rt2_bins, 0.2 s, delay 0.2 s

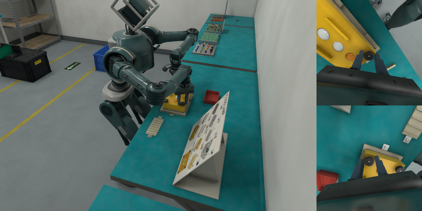R 380 -97 77, 1 0 -100, -85 -52 -1, 33. L 280 94 77, 0 -2 -100, -58 81 -1, 33. Base. Camera 583 -1194 826, -25 78 -57, 95 32 2

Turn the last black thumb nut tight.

0 128 128 128 128 129 212 179 128 128 128 128 127 138 207 128 128 128
